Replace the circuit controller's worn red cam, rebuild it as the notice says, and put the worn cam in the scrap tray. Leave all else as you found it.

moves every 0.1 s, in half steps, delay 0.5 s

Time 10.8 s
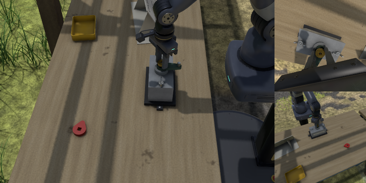C549 R521710465500600500448500586029e578591475

R502500500500394500500
R502500500500384500500
R502500500502384500500
R502500500502382500500
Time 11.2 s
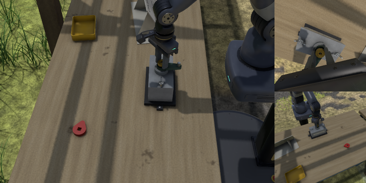C549 R521710465500600500434500575029e578591475

R502500500500380500500
R502500500500380500500
R502500500502384500500
R504500500502384500500
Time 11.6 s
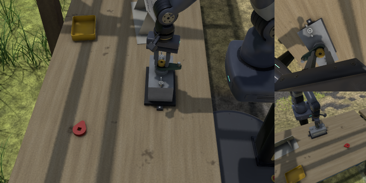C549 R520710465500600500400500503029e578591475

R504500500502384498500
R504500500502382498500
R504500500502382498500
R504500500502384498500
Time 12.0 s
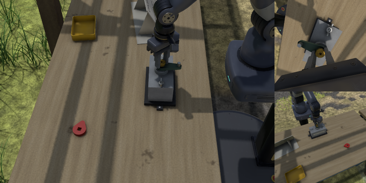C549 R520710465499600500435500424029e578590475

R502500500502386500500
R502500500502384500500
R502500500502382500500
R502500500502384500500
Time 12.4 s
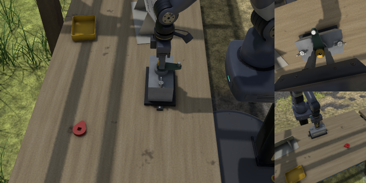C549 R520710465500600499528500404029e578590475

R502500500502382500500
R502500500502384502500
R502498500502384502500
R502498500500384500500
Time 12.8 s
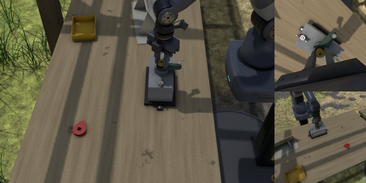C549 R520710465500600499592499461029e578591475

R502498500500384500500
R502498500500384500500
R502498500502388500500
R502500500502408500500
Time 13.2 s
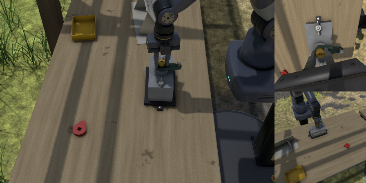C549 R521710465500600500593500536029e578591475

R502500500500432500500
R502500500500464500500
hold
hold
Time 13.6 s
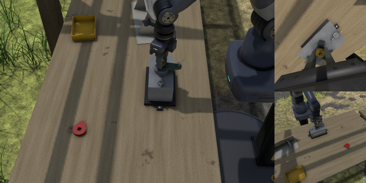C549 R521710465500600500534500594029e578590475

R502500500500530500515
R502500500500562500500
R502500500500590500500
R502498502500610500500
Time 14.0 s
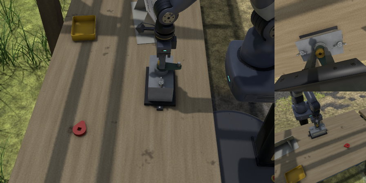C549 R521710465500600500502500600029e579590475

R500498502498618500500
R500498502498616500500
R500500502498618500500
R502500500500620500500
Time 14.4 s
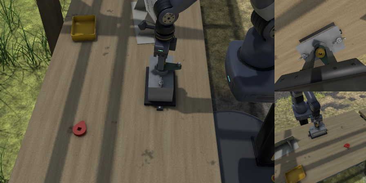C549 R521710464500600500542500591044e578590475

R502498500500620500500
R502498502500620500500
R500500502498616502500
R500500502498618502500
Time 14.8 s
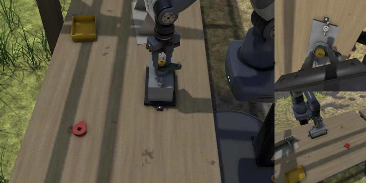C549 R521710465500600500599500515044e578590475

R502498502498618500500
R502498500498616500500
R500500500500616500500
R500500502500618500500
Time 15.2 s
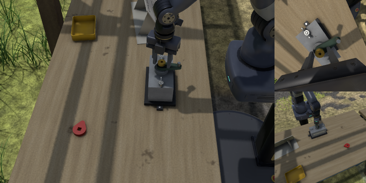C549 R521710465500600500580500440044e578590475

R502498502498618500500
R502498502498618500500
R502500502498616500500
R500500500500618502500
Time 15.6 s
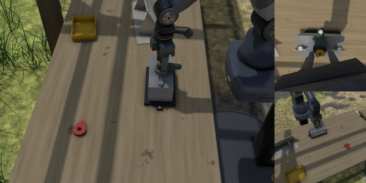C549 R521710465500600500503500400044e578590475

R500500500500620502500
R502498500498618500500
R502498502498616500500
R500498502498616500500
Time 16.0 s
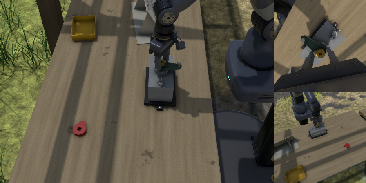C549 R521710465500600500425500434044e578590475

R500500502500620502500
R502500502500616500500
R502500500498594500500
R500498502498576500460
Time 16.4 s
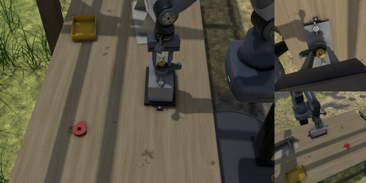C549 R521710465500600500402500518044e578590475

R502498502500542500460
R502500502500512500460
R502500500
R502500500500500500500
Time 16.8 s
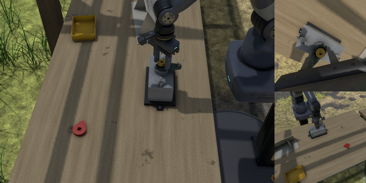C549 R521710465500600500446500584044e578591475

hold
R502500500500494500500
R502500500500470500500
R502500500500442500500
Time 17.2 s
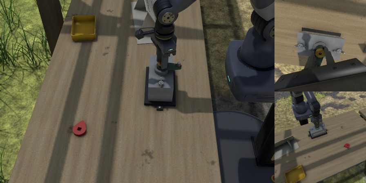C549 R521710465500600500464500593029e578590475

R502500500502412500500
R502500500502392500500
R502500500502382500500
R502500500500382500500
R502500500500378500500
